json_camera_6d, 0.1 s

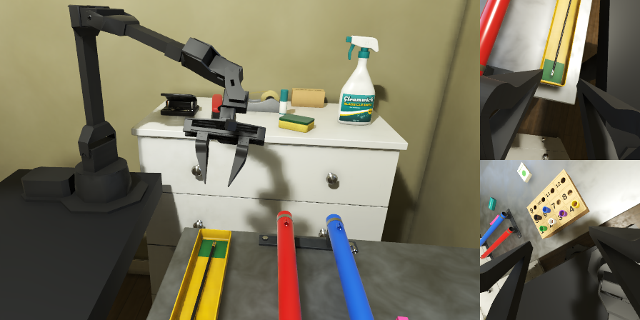R -180 167 -91, 49 73 48, -34 67 -66, 66. L -40 34 635, -13 96 -26, -99 -12 5, 40. Camera 397, 3 -92 -39
{"right": {"position": [-0.180, 0.167, -0.091], "rotation": [0.800, -0.161, -0.577, -0.341, 0.669, -0.660], "gripper": 0.066}, "left": {"position": [-0.040, 0.034, 0.635], "rotation": [-0.013, -0.260, -0.966, -0.991, -0.123, 0.047], "gripper": 0.040}}

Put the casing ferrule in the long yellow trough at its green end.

{"right": {"position": [-0.180, 0.167, -0.091], "rotation": [0.801, -0.159, -0.576, -0.342, 0.669, -0.660], "gripper": 0.066}, "left": {"position": [-0.040, 0.026, 0.635], "rotation": [-0.016, -0.259, -0.966, -0.991, -0.125, 0.049], "gripper": 0.040}}
